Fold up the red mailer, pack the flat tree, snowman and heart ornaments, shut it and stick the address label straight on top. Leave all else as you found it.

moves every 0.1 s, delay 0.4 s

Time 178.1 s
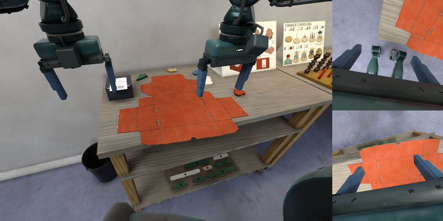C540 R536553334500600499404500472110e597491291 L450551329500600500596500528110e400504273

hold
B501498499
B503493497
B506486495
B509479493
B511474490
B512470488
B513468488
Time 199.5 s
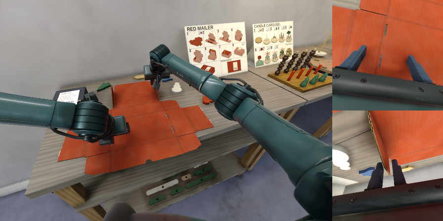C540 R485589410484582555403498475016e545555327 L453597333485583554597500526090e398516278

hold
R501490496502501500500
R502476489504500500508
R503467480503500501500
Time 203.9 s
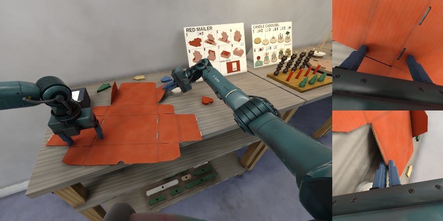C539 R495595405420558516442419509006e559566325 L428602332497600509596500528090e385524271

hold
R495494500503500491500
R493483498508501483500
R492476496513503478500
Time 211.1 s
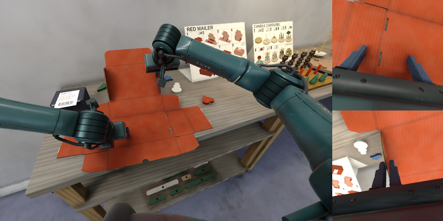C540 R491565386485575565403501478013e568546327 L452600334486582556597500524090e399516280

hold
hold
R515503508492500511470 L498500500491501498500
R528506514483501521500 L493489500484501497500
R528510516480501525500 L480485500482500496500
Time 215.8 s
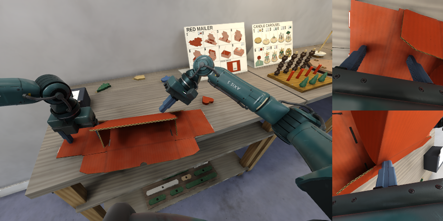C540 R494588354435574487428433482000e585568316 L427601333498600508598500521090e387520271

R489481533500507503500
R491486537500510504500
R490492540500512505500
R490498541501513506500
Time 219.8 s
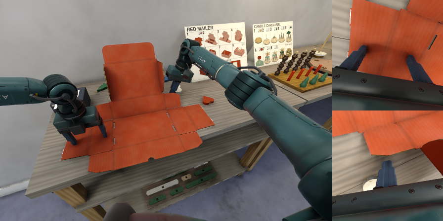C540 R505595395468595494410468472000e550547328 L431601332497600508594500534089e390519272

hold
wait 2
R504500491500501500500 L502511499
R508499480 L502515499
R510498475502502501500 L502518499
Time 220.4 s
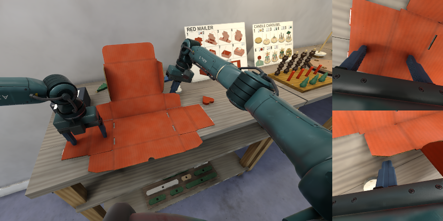C540 R505594394468595494410468472000e551548328 L431601332497600508594500534089e390519272

R508496472505503502500 L502519499
R505496470508503502500
R497496469511504503500
R486495469513505504500
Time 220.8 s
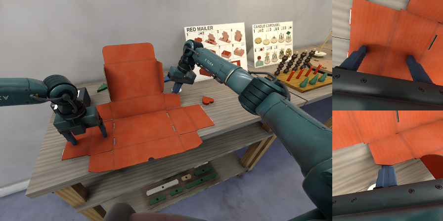C540 R508593389468595495409468473000e560551328 L431601332497600509594500534089e389520273

R475497474513505504500e516512490
R468501482513504504500
R464506493513504504500
R464510500513504504500
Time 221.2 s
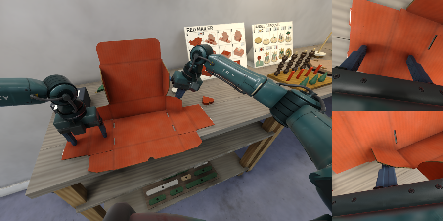C540 R508591375464593512409468474000e581557322 L431601332497600509594500534089e389520273

R469512506508502503500
R479511509503500501500
R489507507501500500500
R498502501
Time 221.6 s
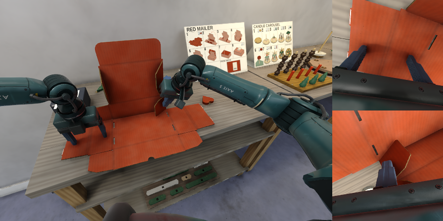C540 R497590368461587531409468474000e584561319 L431601332497600509594500534089e389520273

R510492487
R519483473499500500540 L502516499
R517483460497499497540 L503505500
R510488451495498494540 L507493502
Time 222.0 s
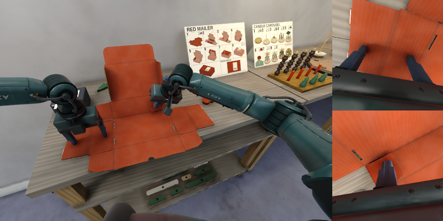C540 R488594370459582539409468473000e578564321 L431601332497600509594500534089e390520273

R502495444493497492540 L516490509
R496500439491496490537 L523492516e520494516
R493504440490496489500 L525499518
R493507440490496489500 L524502517
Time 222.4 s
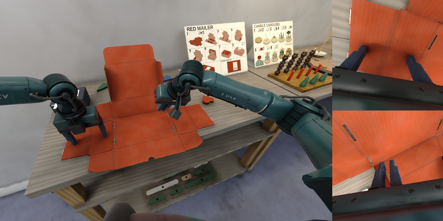C540 R494587356461585537408470474015e585562318 L432601332497600507594500534090e390519272

R493509443491496490500 L517508512501502500500
R494513449492496491500e472502507 L509513507501504500500
R495521458493497493500e480500505 L503516503500505500500
R496527469495498494500e486505502 L501516501500504500500
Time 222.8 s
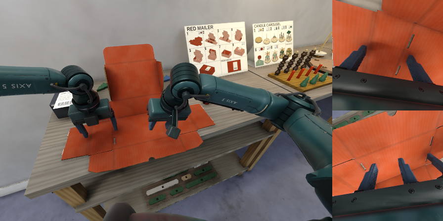C540 R493588330473593524406480472051e580560321 L441598338497600508594500535090e397518278

R498531484 L500518499
R499530496498499499500 L500518499499503500500
R500519502
hold
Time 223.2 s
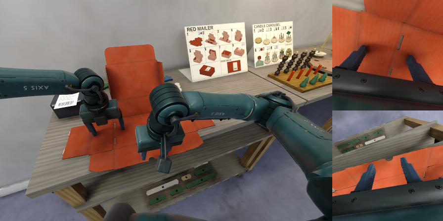C540 R490595309484598513406488469056e569561325 L445601342497600509595500530090e402521283

hold
hold
hold
hold
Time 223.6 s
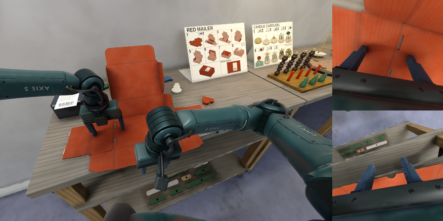C540 R490605307486598511406490468056e568566323 L445602342497600509595500530090e401521283

R499501503
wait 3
R497501510502501501500 L500518497
R495500518503502501500 L501518495
R496496517504502501500
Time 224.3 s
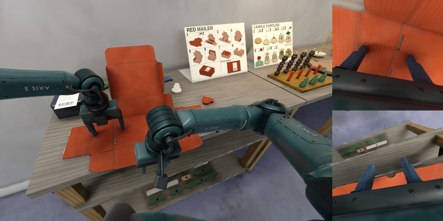C540 R490605307486598511406490468056e568566323 L445602342497600508595500530090e402521283

R496491515506501502500 L501518494
R495488513507501502500
R495488512508502503500
R494487513509502503500 L502518493
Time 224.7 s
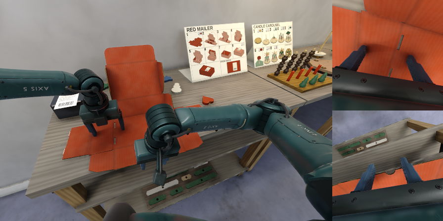C540 R489605310485598513405490469056e568565323 L445601342497599510595500531090e401521283

R494485514510502503500
R493484515510503503500
R493483516508503503500
R492481522502502501500
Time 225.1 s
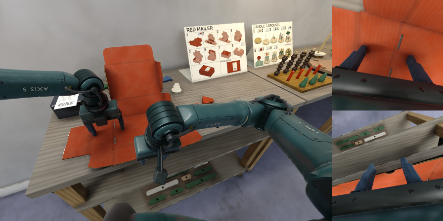C540 R489600312483596521406490468056e568563324 L445601342497599511595500531090e401521283

R491479529495501499500
R490483535490500497500
R490489537489499497500
R491499538493500498500
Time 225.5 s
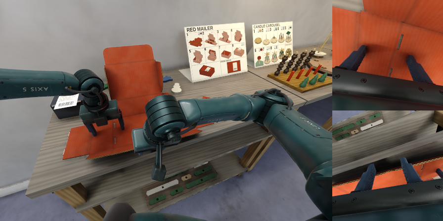C540 R487592316480593531406491469056e567559325 L445601342497599511595500531090e401521283

R491509536
R493515528500500500500
R495516521
R496511512
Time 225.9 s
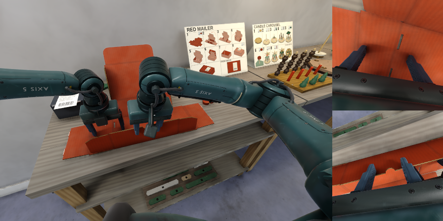C540 R484586331484597518405490469056e565554327 L445601342497599511595500531090e401521283

R500504504501500501460
R510495493500500501460
R521488482499500500460
R533492477498502500460
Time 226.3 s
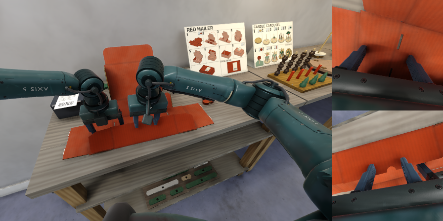C540 R481591340485597517405490470056e562555327 L445601342497599511595500531090e401521283

R542500479497503500466
R547505481499502502500
R548506484502502506500
R546508490504502507500
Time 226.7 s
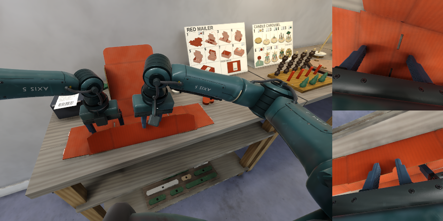C540 R487587335484597517405490470029e567554327 L445601342497599511595500531090e401521283

R542511497504501507500
R538513505503501507500
R533513509503501506500
R519508507502500503500
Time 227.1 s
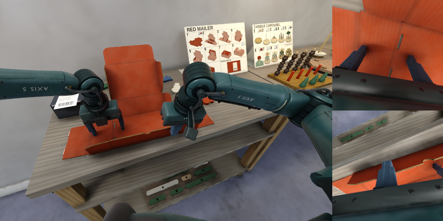C540 R508589328479596518405484474000e588555319 L445601342497599510595500530090e401521283

R506503502
hold
hold
hold
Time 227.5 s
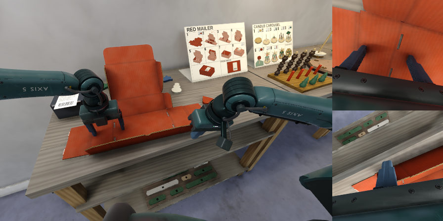C540 R523594329470592524406476475000e611553301 L445601342497599510595500530090e401521283

hold
R499501501
R499502501
hold
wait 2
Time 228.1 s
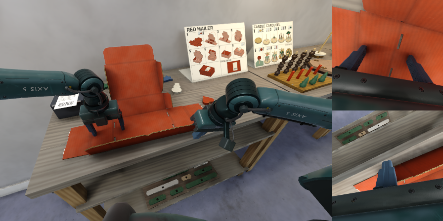C540 R524594329470592524406476474000e613552299 L445601342497599510595500530090e401521283

R499498516500499500500
R498495531500498499500
R494494535499498498500
R488493532499499496500
R479495527500500494500
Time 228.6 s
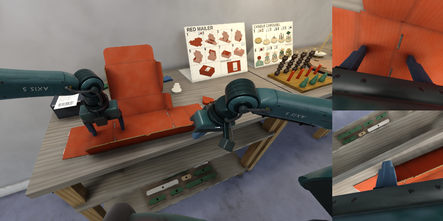C540 R524595329470592524406476474000e613553299 L445601342497599510595500530090e401521283

R471496519500500494500
R466498509500500495500
R466501499500500495500
R469506489500500495500
